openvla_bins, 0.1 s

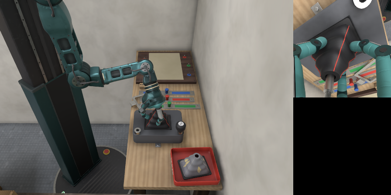R 31 88 1074, 1 74 68, -49 -58 65, 56, tips 0 -41 152, 22 13 149, -37 21 153. Base. Camera 883, -1 -74 -67

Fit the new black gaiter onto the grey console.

129 128 129 128 128 128 70 128 128 128 128 128 128 128 128 128 128 128 128
